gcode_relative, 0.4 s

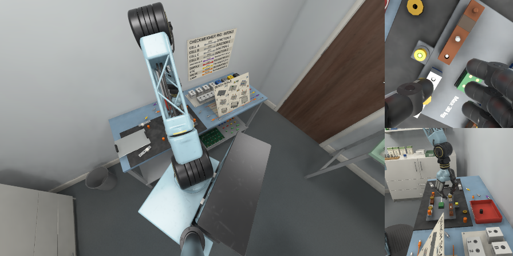R 466 -456 140, 1 -1 -100, -100 5 -1, 38, tips 0 -31 176, 30 29 178, 0 30 178, -30 29 178. Base. Camera -25 140 968, 28 -50 -82, -87 -49 0

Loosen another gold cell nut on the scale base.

G91 G1 X-48.1 Y80.7 Z1.3 A0.0 B0.0 C-37.9 S38.0
